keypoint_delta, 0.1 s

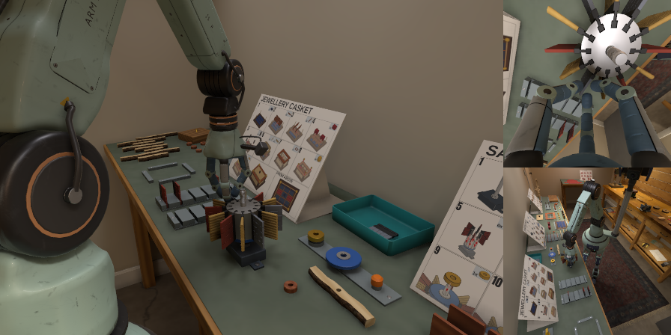R -64 329 736, 0 100 0, -88 0 -48, 14, tips 0 -15 147, 13 7 147, -13 7 147. Base. Camera 455, -1 34 94, 100 3 0

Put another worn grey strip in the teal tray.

R500506500497500498505500503t500500500i500500500m500500500 B500500500
